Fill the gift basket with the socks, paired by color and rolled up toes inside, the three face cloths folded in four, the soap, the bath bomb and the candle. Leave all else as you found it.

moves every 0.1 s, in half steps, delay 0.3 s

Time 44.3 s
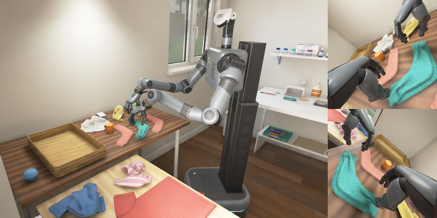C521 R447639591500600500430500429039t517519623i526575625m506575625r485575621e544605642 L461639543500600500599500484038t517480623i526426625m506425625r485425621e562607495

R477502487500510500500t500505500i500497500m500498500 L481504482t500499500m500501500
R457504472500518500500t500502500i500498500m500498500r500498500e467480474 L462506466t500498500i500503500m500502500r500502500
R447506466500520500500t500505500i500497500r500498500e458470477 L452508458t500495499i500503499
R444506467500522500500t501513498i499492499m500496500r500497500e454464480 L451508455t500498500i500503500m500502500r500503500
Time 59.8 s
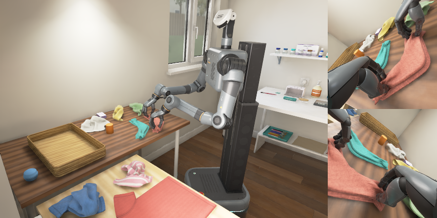C521 R473656619500600500410500457018t517530624i525564624m506564624r486564621e575609668 L490657569500600500599500484018t517470623i525436625m506436624r486436621e579615503

Lt500503500
hold
Rr500501500 Lr500499500
Rt500497500i500503500m500503500r500504500 Lt500503500i500497500m500497500r500496500
Rt500497500
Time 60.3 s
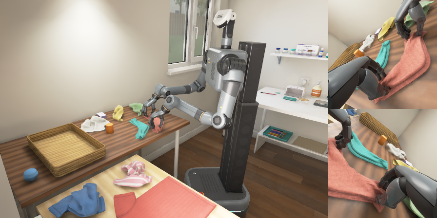C521 R473656619500600500410500457026t517525624i525568624m506569624r486568621e575609668 L490657569500600500599500484027t517475623i525432625m506432624r486432621e579615503

hold
hold
Rt500496500i500503500m500503500r500503500 Lt500504500i500497500m500497500r500497500
Ri500503500
hold
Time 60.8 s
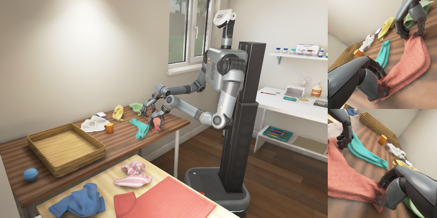C521 R473656619500600500410500457033t517522624i526572624m506572625r485573621e575609668 L490657569500600500599500484033t516478623i526428625m506428624r485427621e579615503

Lm500499500
R500496500i500501500m500501500 L500496500i500499500m500499500
R500488500 L500488500
R500482500t500499500i500501500m500501500r500501500 L500482500t500501500i500499500m500499500r500499500
R501482498 L502482501
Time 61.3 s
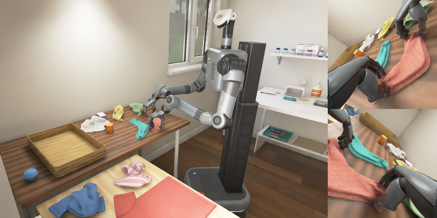C521 R473656619500600500410500457039t517519624i526575624m506575625r485575621e575609668 L490657569500600500599500484040t516481623i526425625m506425625r485425621e579615503

R500474500 L500474496
R497458503 L496456488e490494487
R495446507 L495446479e488492482
R493444506 L496442477
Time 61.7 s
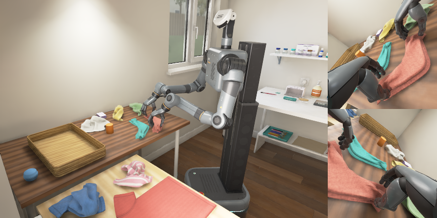C521 R473653619500600500410500457041t517518624i526575624m506576625r485576621e575609669 L490653569500600500599500484041t516482623i526424625m506424625r485424621e579615503

R493442506 L495442479
R496444505 L495444479
R496456505 L496456483
R497480501 L498478493
